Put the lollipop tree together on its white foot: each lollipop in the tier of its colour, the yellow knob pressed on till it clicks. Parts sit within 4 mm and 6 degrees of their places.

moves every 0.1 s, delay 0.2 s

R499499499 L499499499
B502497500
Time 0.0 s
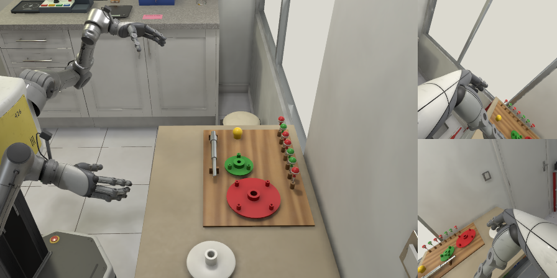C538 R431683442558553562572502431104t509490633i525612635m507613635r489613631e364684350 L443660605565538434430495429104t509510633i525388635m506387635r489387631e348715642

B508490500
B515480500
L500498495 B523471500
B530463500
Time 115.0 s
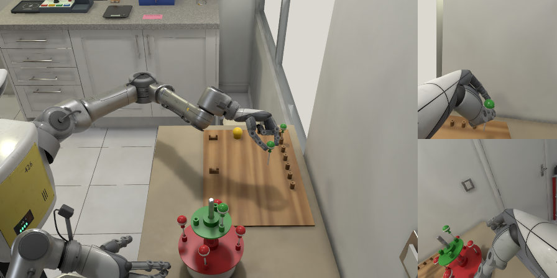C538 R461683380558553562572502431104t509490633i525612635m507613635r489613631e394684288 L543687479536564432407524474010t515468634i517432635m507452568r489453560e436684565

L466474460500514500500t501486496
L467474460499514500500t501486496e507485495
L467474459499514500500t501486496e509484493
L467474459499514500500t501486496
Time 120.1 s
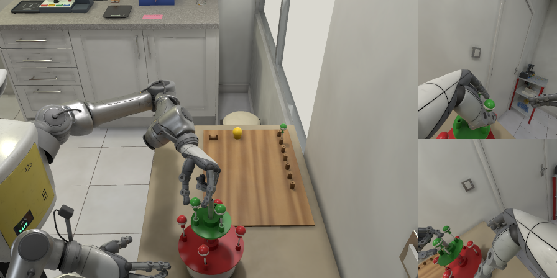C538 R461683380558553562572502431104t509490633i525612635m507613635r489613631e394684288 L489677414483564425413526542021t514475634i517423635m507452576r489455568e456681545

L505468528500499500500m500500502
L511477537500495500500
L517493545500491500500
L521507549500488500500e470496530
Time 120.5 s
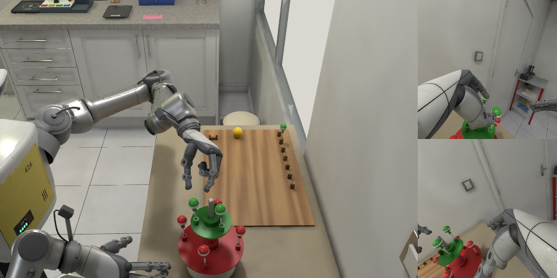C538 R461683380558553562572502431104t509490633i525612635m507613635r489613631e394684288 L492666423484564425412526541021t514476634i517423636m507453580r489457571e449671553

L522513550500486500500e469497528
L522515549500486500500
L522515548500486500500
L522516548500486500500
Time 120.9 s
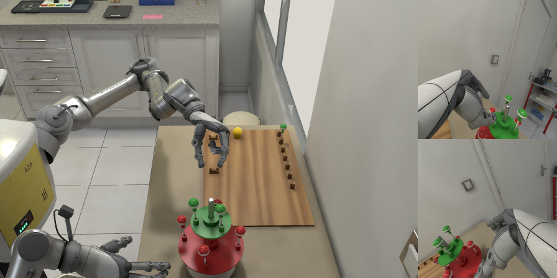C538 R461683380558553562572502431104t509490633i525612635m507613635r489613631e394684288 L501669444498564423406526524021t514476634i517423636m507453580r489457571e436669566

L522516548500486500500
L522516548500486500500
L522515548500486500500
L522515548500486500500
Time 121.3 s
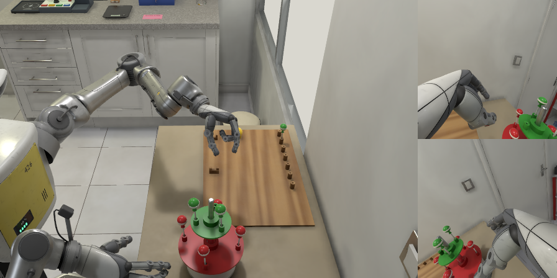C538 R461683380558553562572502431104t509490633i525612635m507613635r489613631e394684288 L512676465513564424403526504021t514476634i517423636m507453580r489457571e424669573

L522515548500486500500
L522515547500485500500e489503505
L523515547500485500500e492506504
L523515547501486500500
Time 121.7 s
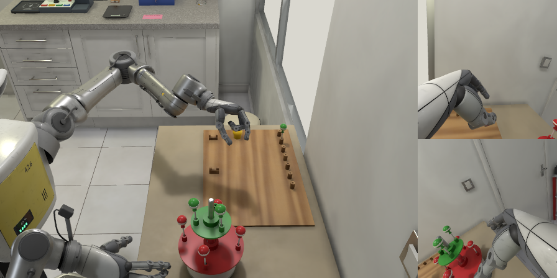C538 R461683380558553562572502431104t509490633i525612635m507613635r489613631e394684288 L523683486528564428404525485021t514476634i517423636m507453580r489457571e417670577

L522515547500486501500
L522515547500485500500
L522515547500485500500
L523515547500485500500
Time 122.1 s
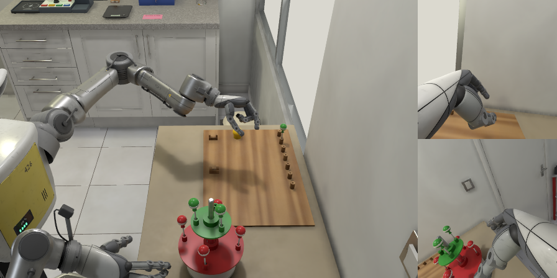C538 R461683380558553562572502431104t509490633i525612635m507613635r489613631e394684288 L533690507542564435409524465021t514476634i517423636m507453580r489457571e414674578

L523515547500486500500
L523515547500486500500e507519496
L522515546501485500500e508517495
L523515546501485500500
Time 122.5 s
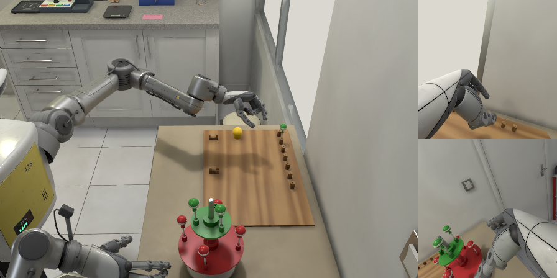C538 R462683380558553562572502431104t509490633i525612635m507613635r489613631e394684288 L544697528554564445418524447021t514476634i517423636m507453580r489457571e415681578

L524514546500485500500
L526520538500485500500
L528527528500484500500
L526529513500485499500
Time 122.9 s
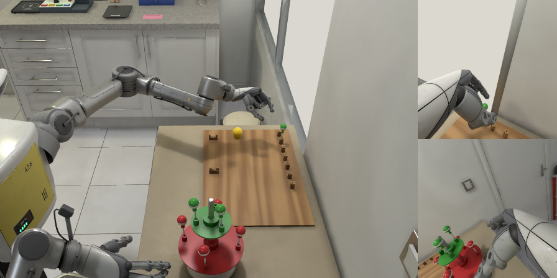C538 R461683380558553562572502431104t509490633i525612635m507613635r489613631e394684288 L555704548564564458431523431021t514476634i517423636m507453580r489457571e421689574

L521525500501489499500
L512515495501493500500
L504504495
hold
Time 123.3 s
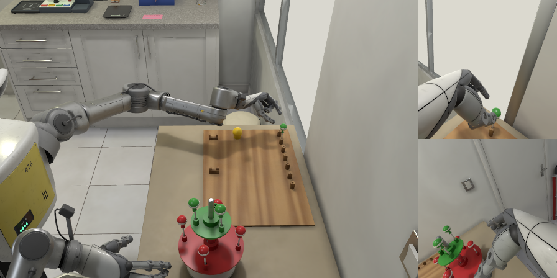C538 R462683380558553562572502431104t509490633i525612635m507613635r489613631e394684288 L566716554570565470444523420021t514476634i517423636m507453580r489457571e429702566

hold
hold
hold
hold
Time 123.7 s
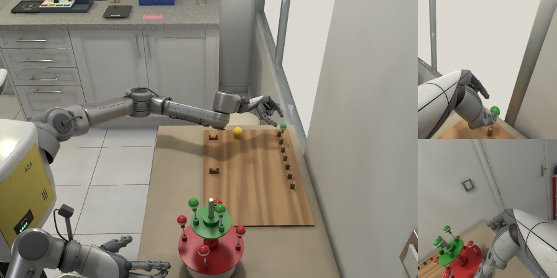C538 R461682380558553562572502431104t509490633i525612635m507613635r489613631e394684288 L566716554571565471446523419021t514476634i517423636m507453580r489457571e430703565

L499498497
hold
L499498498
hold
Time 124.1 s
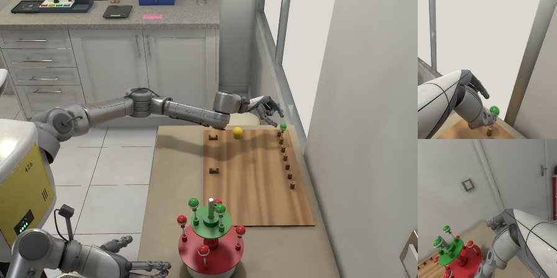C538 R461683380558553562572502431104t509490633i525612635m507613635r489613631e394684288 L566716553571565471446523419021t514476634i517423636m507453580r489457571e430703565

hold
L503505498500500499500e505503495
L508511497
L511515495
L511515495
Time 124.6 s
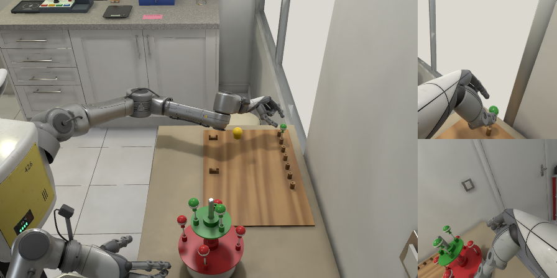C538 R461682380558553562572502431104t509490633i525612635m507613635r489613631e394684288 L567718553571564471446524420021t514476634i517423636m507453580r489457571e432704564

L506508496
hold
hold
L498499500
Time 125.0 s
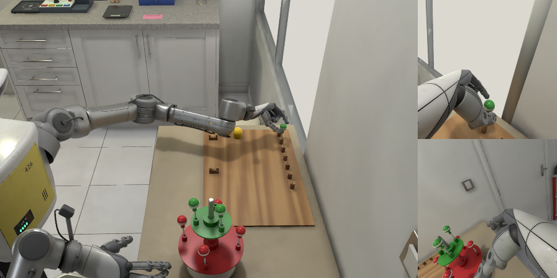C538 R462683380558553562572502431104t509490633i525612635m507613635r489613631e394684288 L572723551571564471446524419021t514476634i517423636m507453580r489457571e434707560

hold
Lt501497500i500504500
Lt501495500i500505500
Li500505500
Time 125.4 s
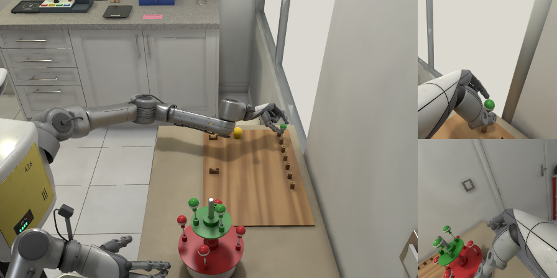C538 R462683380558553562572502431104t509490633i525612635m507613635r489613631e394684288 L571723551571564471446524419021t514475634i517423636m507453580r489457571e434707560

Lt501496500i500505500
Lt501496500i500505500
Li500505500
Li500504499
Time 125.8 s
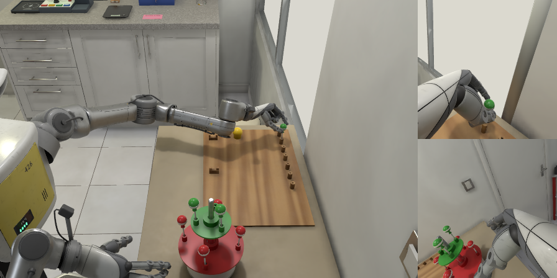C538 R461683380558553562572502431104t509490633i525612635m507613635r489613631e394684288 L571723551571564471446524419013t515470634i517429636m507453580r489457571e434707560

Lt500492498i501509497m500500497r500500498
Lt501486496i502514495r500500497
Lt501484495i502515495m500500496r500500497
L499493499t501484495i502515495m500500497r500500497
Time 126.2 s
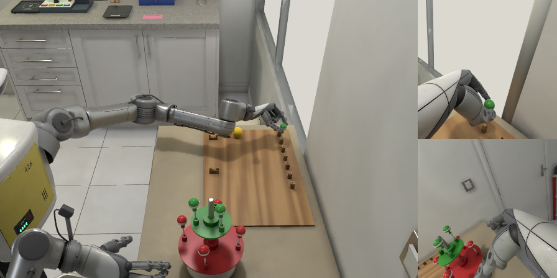C538 R462683380558553562572502431104t509490633i525612635m507613635r489613631e394684288 L571723551571564471446524419010t515469634i517432635m507453578r489457569e434707560

L499484499t501484496m500500497r500500497
L498472499500501500500t501484496m500500497r500500497
L497463497t501484496m500500497r500499497
L491461487499503500500t501484495m500500497r500499497e498478509
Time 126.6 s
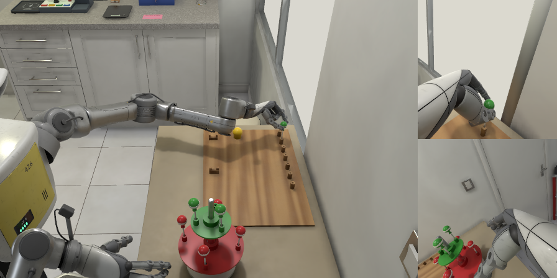C538 R462683380558553562572502431104t509490633i525612635m507613635r489613631e394684288 L571718551571564471445524420010t515469634i516432635m507453574r489456566e435704561

L482468470500507500500t501484495m500500497r500499497e493481512
L475475458500510500500t501484495m500500497r500499497e490486512
L473480453500511500500t501485496m500500497e490489510
L473481452500511500500t501485496m500499498r500499499e492489508
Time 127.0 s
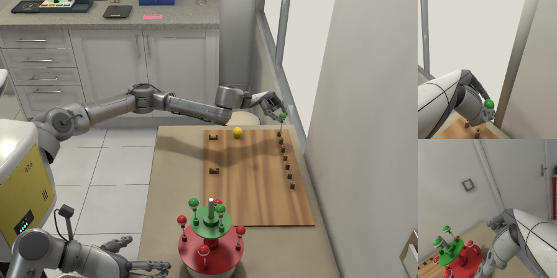C538 R461683380558553562572502431104t509490633i525612635m507613635r489613631e394684288 L565704541568564465439524425010t515468634i516432635m507452570r489455562e432696566

L473482451500512500500t501485496m500499498r500499499e495489506
L473482451500512501500t501485496e496489505
L473481452500512501500t501485496e499489503
L472481452500512501500t501485496e501491501
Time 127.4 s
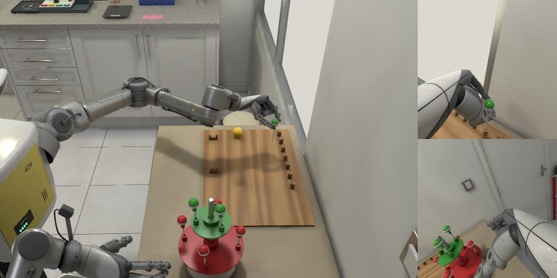C538 R462683380558553562572502431104t509490633i525612635m507613635r489613631e394684288 L554697520562564455428524435010t515468634i516432635m507451568r489454560e428692569

L472481452500512500500t500485496e502492500
L473481451499512500500t500485496e505492498
L473482451499512500500t500485496e508492496
L473482452500512500500t500484496e510494494
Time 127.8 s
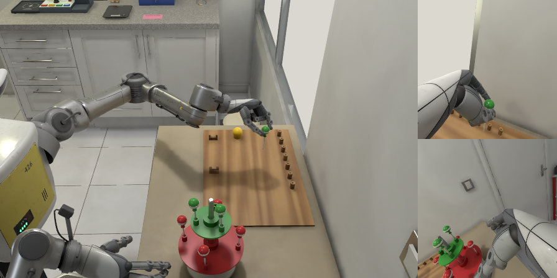C538 R461683380558553562572502431104t509490633i525612635m507613635r489613631e394684288 L542689500554564445418524448010t515468634i516432635m507451567r489454560e429688570

L473481452500511501500t500484496e513493492
L473481452500511501500t500484495e515495490
L473482452500512500500t500485495e516494489
L474481452500512500500t500485495
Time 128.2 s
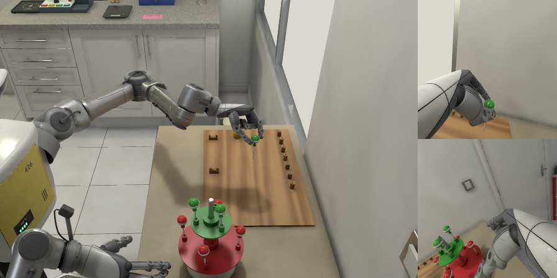C538 R461683380558553562572502431104t509490633i525612635m507613635r489613631e394684288 L531682479544565438411523461010t515468634i516432635m507451567r489454560e433685567

L474481452500512500500t500485496
L473481452500511500500t500485496
L473482453500511500500t500485496
L473482452500512501500t500484496e524494477
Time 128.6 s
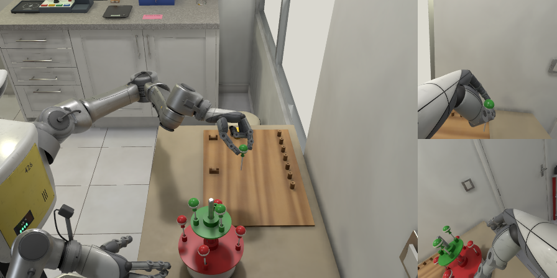C538 R462683380558553562572502431104t509490633i525612635m507613635r489613631e394684288 L520674458534565431406524476010t515468634i516432635m507451567r489454560e441683561

L473481452500512501500t500484496e524493476
L474481453499511500500t500484496e525493472
L475483455499510500500t500485495e524495471
L479490462500509500500t500485495e519498476
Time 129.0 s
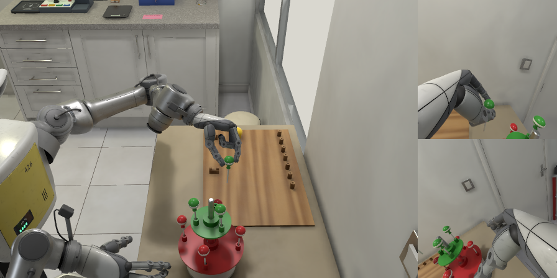C538 R461683380558553562572502431104t509490633i525612635m507613635r489613631e394684288 L508667438522565427403523492010t515468634i516432635m507451567r489454560e452680550

L484502474500507500500t500485495
L491509486t500485496
L496510495t500485496
L498506500500501500500t500485496
